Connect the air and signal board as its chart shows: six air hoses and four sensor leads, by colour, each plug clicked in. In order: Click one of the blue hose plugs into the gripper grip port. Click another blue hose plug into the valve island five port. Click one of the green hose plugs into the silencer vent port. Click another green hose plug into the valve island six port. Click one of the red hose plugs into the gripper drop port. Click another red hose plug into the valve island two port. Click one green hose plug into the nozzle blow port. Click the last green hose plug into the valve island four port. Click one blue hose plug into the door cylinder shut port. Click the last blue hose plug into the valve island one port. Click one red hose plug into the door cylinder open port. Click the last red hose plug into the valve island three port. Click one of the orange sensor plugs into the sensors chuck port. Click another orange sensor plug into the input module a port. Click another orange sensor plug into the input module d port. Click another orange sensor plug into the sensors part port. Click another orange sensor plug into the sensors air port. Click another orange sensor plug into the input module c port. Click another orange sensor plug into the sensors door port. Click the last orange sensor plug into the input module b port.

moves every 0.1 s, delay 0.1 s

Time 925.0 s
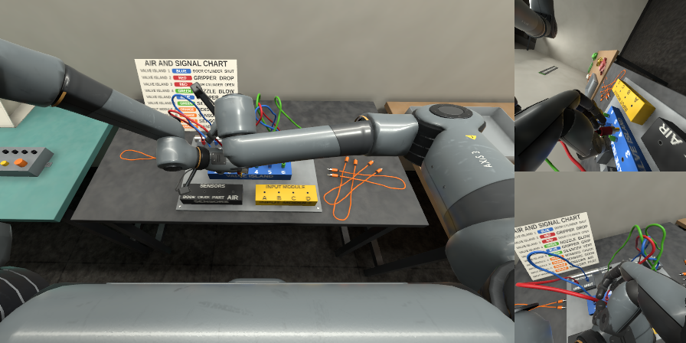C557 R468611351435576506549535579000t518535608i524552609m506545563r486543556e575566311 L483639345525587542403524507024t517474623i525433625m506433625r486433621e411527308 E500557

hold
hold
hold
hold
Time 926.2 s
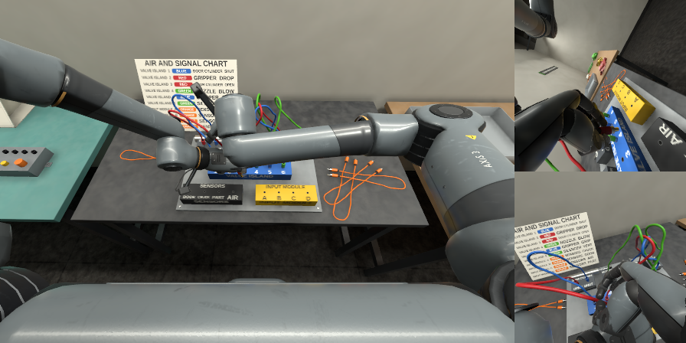C557 R468611351435576506549535579000t518535608i524552609m506545563r486543556e575566311 L483639345525587542403524507013t517470624i525441625m506439625r486439621e411527308 E500557

Lm500506500r500505500
Lt501499499m500505500r500505500
Lt501495499i500504499m500501499r501506500
Lt502481494i499512496m500503497
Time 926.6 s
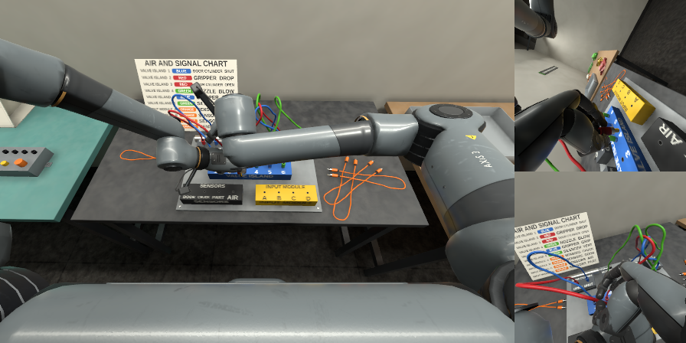C557 R468611351435576506549535579000t518535608i524552609m506545563r486543556e575566311 L483639345525587542403524507009t516470624i525441625m506446625r487445621e411527308 E500557

Lt503470489i499518493m500506496
hold
Lt504474490
Lt506476490i498518492
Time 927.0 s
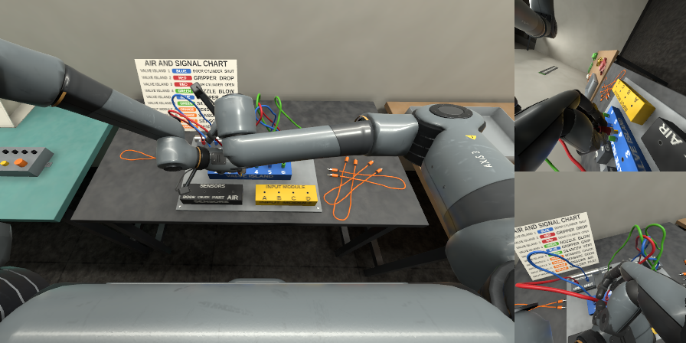C557 R468611351435576506549535579000t518535608i524552609m506545563r486543556e575566311 L483639345525587542403524507005t515465623i524442625m506445624r487450621e411527308 E500557

Lm500507496
hold
hold
hold
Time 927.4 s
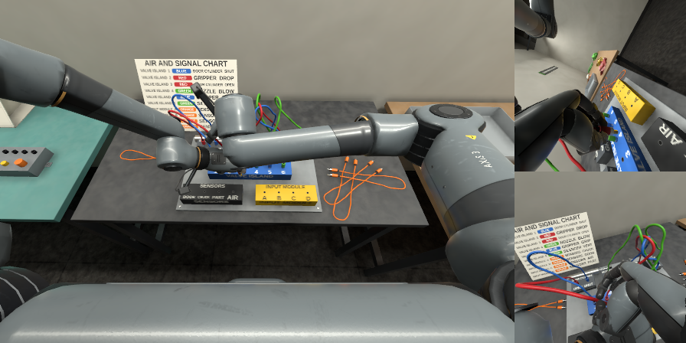C557 R468611351435576506549535579000t518535608i524552609m506545563r486543556e575566311 L483639345525587542403524507005t515465623i524442625m506446624r487450621e411527308 E500557

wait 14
Lt507476491i498520492m500507497
hold
Lt506480492i499517493m500506497
Lt502491498i499507498m500502499
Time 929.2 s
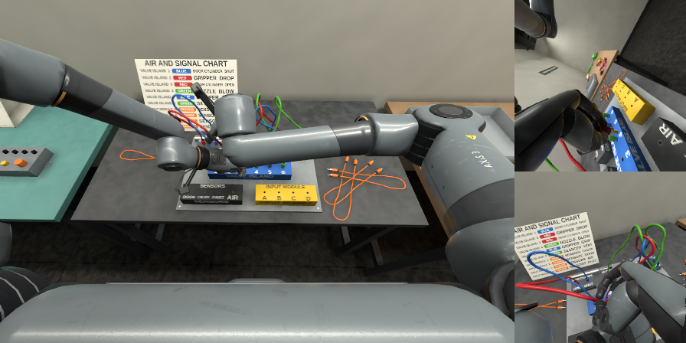C557 R468611351435576506549535579000t518535608i524552609m506545563r486543556e575566311 L483639345525587542403524507005t516465623i524442625m506446624r487450621e411527308 E500557

Lt499500500i500500499m500499500
Lt499501500i500499500m500498500r500499500
Lt499501500i500498500m500498500r500497500
Lt500501500i500498500m500497500r500496500
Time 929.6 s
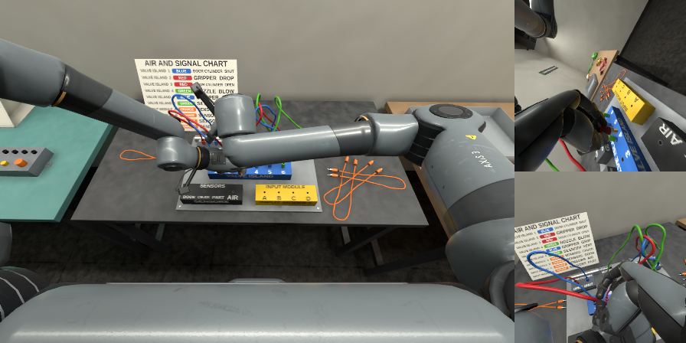C557 R468611351435576506549535579000t518535608i524552609m506545563r486543556e575566311 L483639345525587542403524507008t515467623i525440625m506445624r487450621e411527308 E500557

Lt500504499i500496499m500494500r499494500
Lt501506499i501493499m500491500r499492500
Lt501505500i500495499r499491500
Lt501501501i500498500r499491500
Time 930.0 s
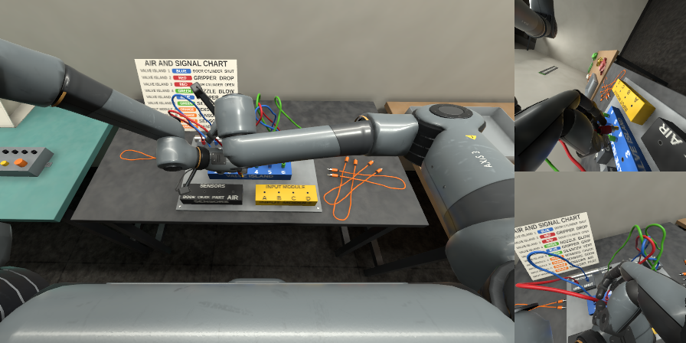C557 R468611351435576506549535579000t518535608i524552609m506545563r486543556e575566311 L483640345525587542403524507016t515471623i525436625m506439624r487443621e411527308 E500557

hold
hold
Li500501500
L500499499t501500500
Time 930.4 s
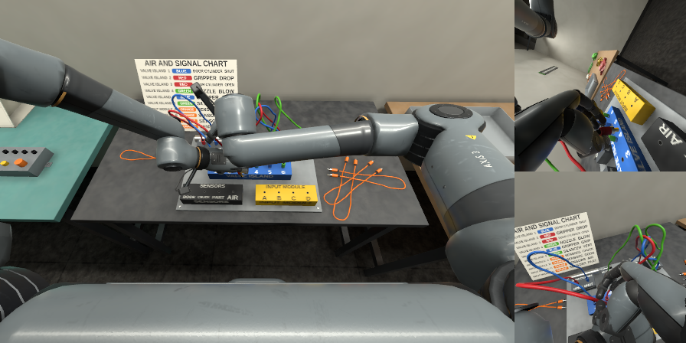C557 R468611351435576506549535579000t518535608i524552609m506545563r486543556e575566311 L483640345525587542403524507021t516472624i525434625m506434624r486435621e411527308 E500557

L500498498
hold
hold
hold
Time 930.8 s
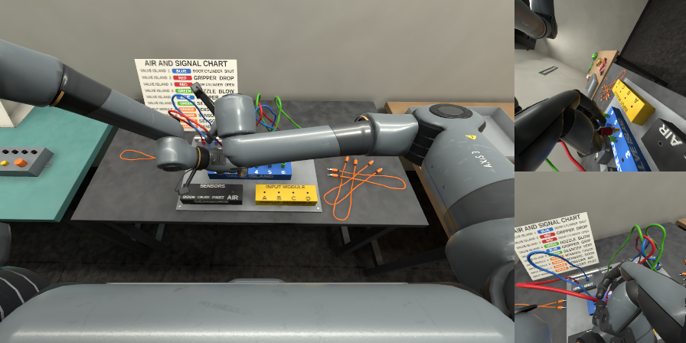C557 R468611351435576506549535579000t518535608i524552609m506545563r486543556e575566311 L483639345525587542403524507020t517472624i525435625m506434624r486434621e411527308 E500557

hold
hold
Lt500498500i500501500m500501500r500501500
Lt500495500i500505500m500504500r500505500
Lt500495500
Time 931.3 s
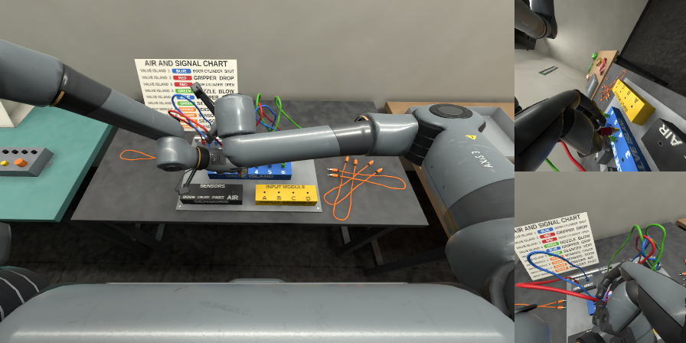C557 R468611351435576506549535579000t518535608i524552609m506545563r486543556e575566311 L483639345525587542403524507020t517472624i525435625m506434624r486435621e411527308 E500557

Lt500495500i500505500m500504500r500505500
Lt500495500i500505500m500504500r500505500
Lt500500499i500501500m500504501r500505500
Lt500501500m500504501r500505500
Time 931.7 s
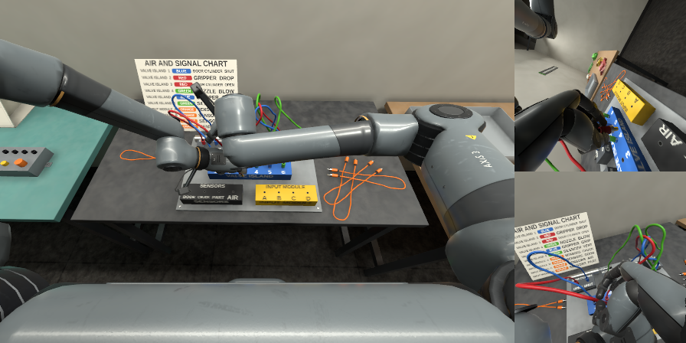C557 R468611351435576506549535579000t518535608i524552609m506545563r486543556e575566311 L483639345525587542403524507011t517467624i525439625m506439624r486440621e411527308 E500557

Lm500505500r500505500
Lm500506500r500505500
Lt501488496i499507498m500503498r500502500
Lt502476492i499513496m500505497r500501500
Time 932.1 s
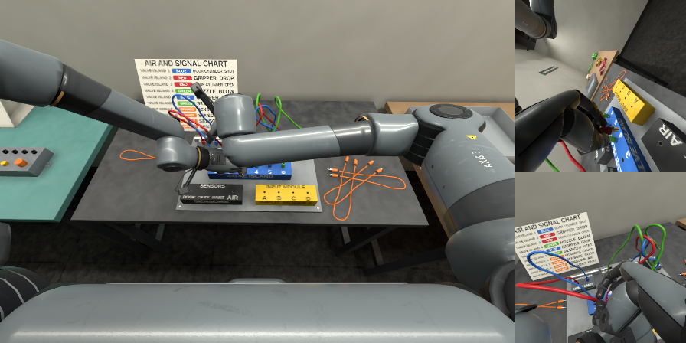C557 R468611351435576506549535579000t518535608i524552609m506545563r486543556e575566311 L483639345525587542403524507011t517469624i525440625m506444625r487447621e411527308 E500557

Lt503470488i499515494m500506496
Lt503474489m500508496
Lt504475490i499516494m500510495r500501500
Lm500511495
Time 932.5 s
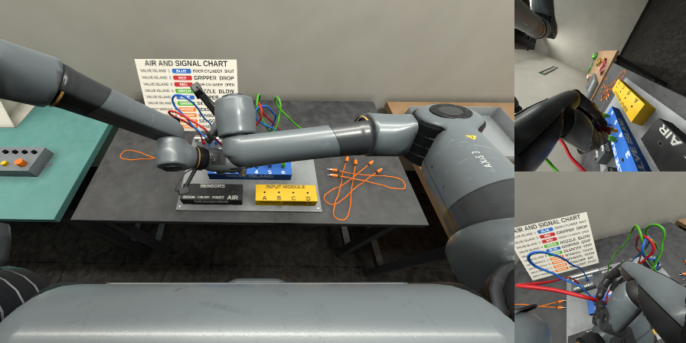C557 R468611351435576506549535579000t518535608i524552609m506545563r486543556e575566311 L483639345525587542403524507005t516464623i525442625m506442625r487448621e411527308 E500557

hold
hold
hold
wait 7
Lt506475490
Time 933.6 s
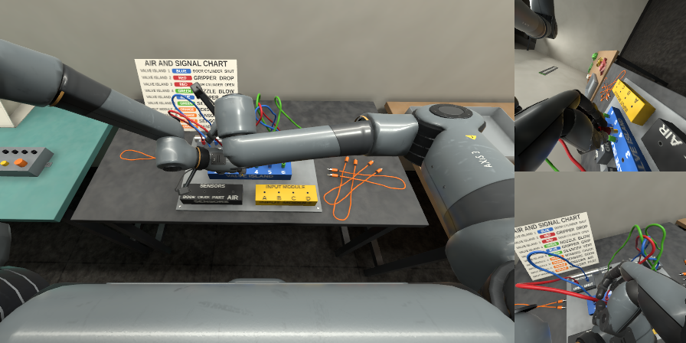C557 R468611351435576506549535579000t518535608i524552609m506545563r486543556e575566311 L483639345525587542403524507005t516464623i524442625m506442625r487448621e411527308 E500557

hold
R500500500 L500500500501499500500
R502504506500499500500 L502505506503495503500
R504508513500497500500 L503511512505489506500
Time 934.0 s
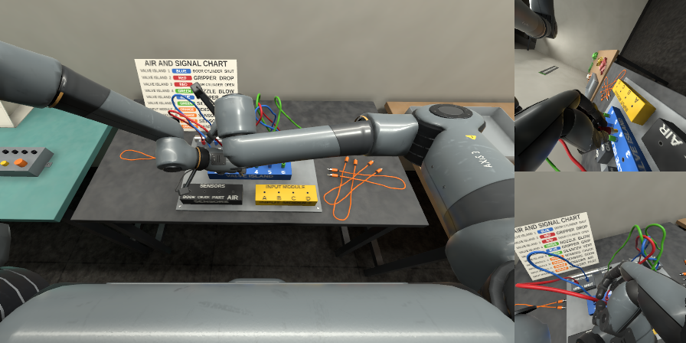C557 R468611352435576506549535580000t518535608i524552609m506545563r486543556e575566311 L483639345523587544403524505005t517464623i524442625m506442625r487448621e410527308 E500557

R505510516500496500500 L502513514505487507500t505474489i499517493m500511495e477534493
R504510515500496500500 L502512513504488506500t505470486i498519491m500512494e488528497
R504510515500496500500 L502512514504489506500t506467483i498521490m500513493e501520503
R505510516501495500500 L501514516503490506500t506465483i498522490e512511509
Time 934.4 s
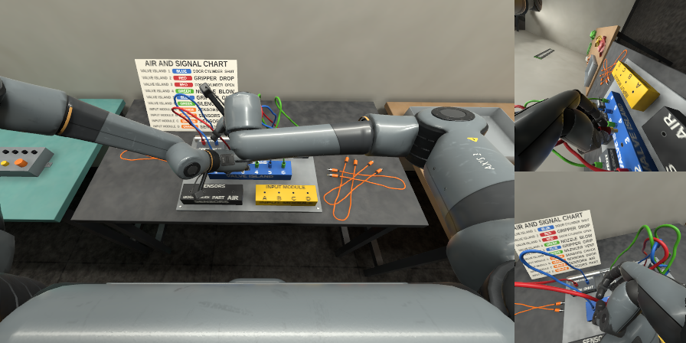C557 R470616358435576502544535582000t518535608i524552609m506545563r486543556e577567311 L483645352506585552402514489005t516464623i524442625m506443625r487448621e404539306 E500557

R506510517501495500500 L501515516503492505500m500514493e515510510
R506510515500496500500 L501514514503495503500t507466483e507516505
R504510511500497500500 L500514510e500519501
R501510506 L499513506501499501500t507468484i498520490m500513493e500517500
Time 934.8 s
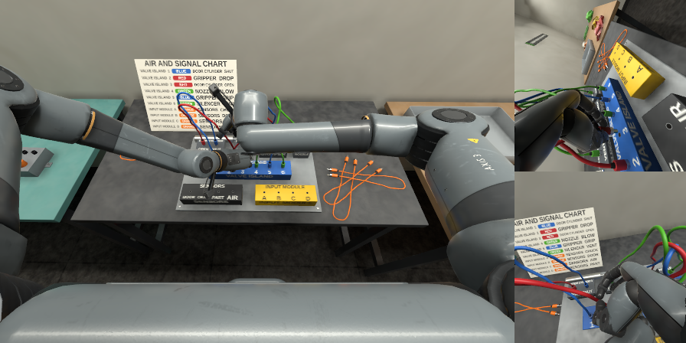C557 R472621365435576498539535585000t518536608i524552609m506545563r486543556e577567310 L483651358495584554403508479005t516464623i524442625m506442625r487448621e407545309 E500557

R500510502 L499512502t506471487i498518492m500512494
R500507500 L500509500t505475489i499517493m500511494
R501505500 L501506500t505476490i499516494m500511495
R500502500
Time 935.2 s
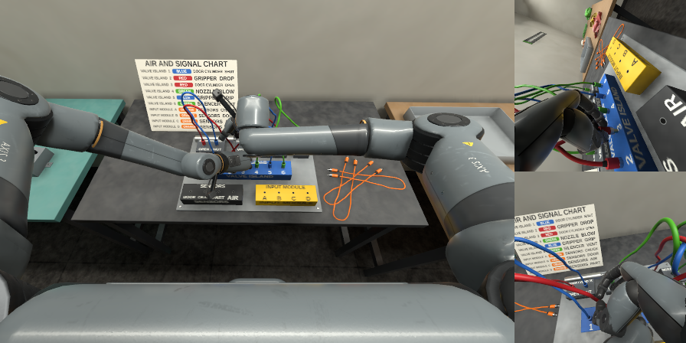C557 R472625366435576498538535586000t518536608i524552610m506545563r486543556e577569310 L483655360495583555403508479005t516464623i524442625m506442625r487448621e407551309 E500557

Lt506472488i499518492m500512494
Lt506469485i498520491m500513493
Lt507466483i498522490m500514493
hold
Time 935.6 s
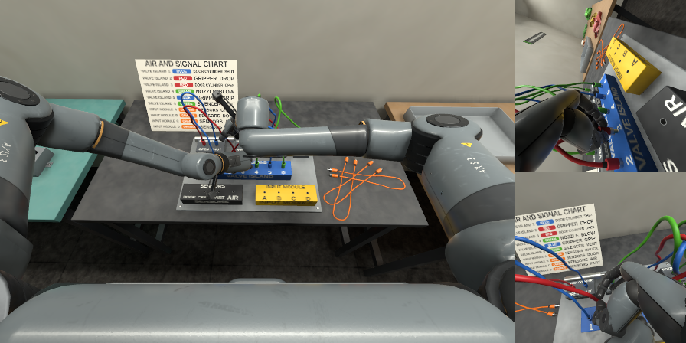C557 R472625366435576498538535586000t518536608i524552610m506545563r486543556e577570310 L483655360495583555403508479005t516464623i524442625m506442625r487448621e407551309 E500557

R501500501
L500503500
hold
hold
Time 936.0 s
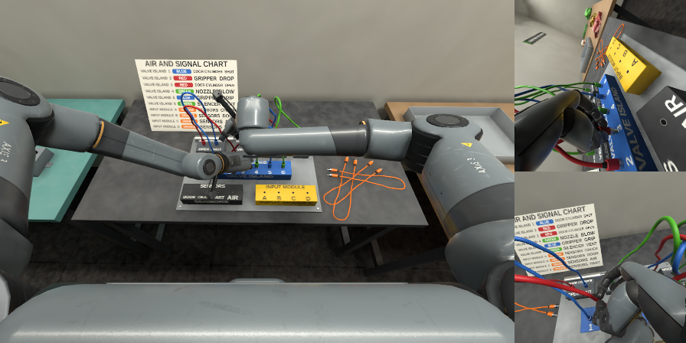C557 R472625366435576498538535586000t518536608i524552610m506545563r486543556e577570310 L483655360495583555403508479005t516464623i524443625m506442625r487448621e407551309 E500557

R500500500
hold
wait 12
L499502500500500499500
L498502503503500497500
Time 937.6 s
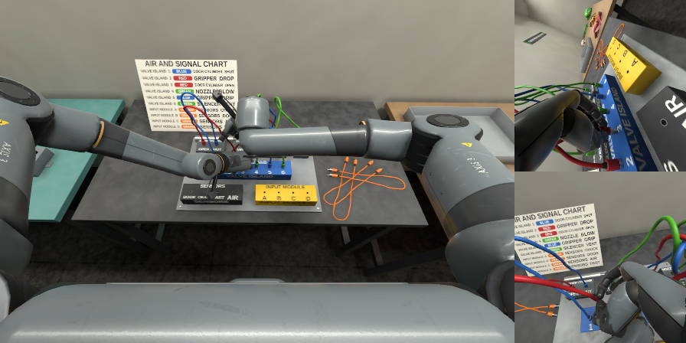C557 R472625366435576498538535586000t518536608i524552610m506545563r486543556e577570310 L483655360495583555403508479005t516464623i524443625m506442625r487448621e407551309 E500557

L498501505506501496500t509466483i498522489m500515492
L499502505505501497500
L500502505
L501502504t508470486i498520491m500514493
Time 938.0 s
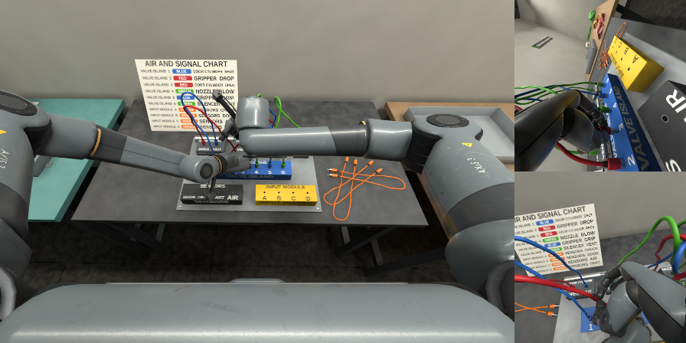C557 R472625366435576498538535586000t518536608i524552610m506545563r486543556e577570310 L483655361499580560403513480005t516464623i524443625m506442625r487448621e404555307 E500557

L502502504t508466483i498522490m500515492
L501502504
L501503504
L502502504t507469485i498521490m500513493
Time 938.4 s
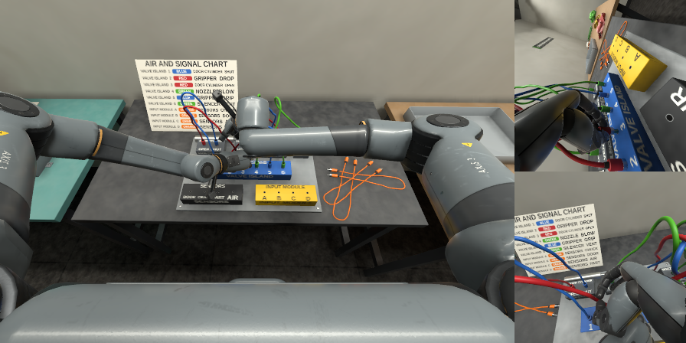C557 R472625366435576498538535586000t518536608i524552610m506545563r486543556e577570310 L483655363499580560403513480005t517464623i524442625m506443625r487448621e405556307 E500557

L501502503t506475489i499517492m500511494
L501503502t506471487i498519491m500513493
L501504500t507468484i498521490
L501505500t507466483m500514493
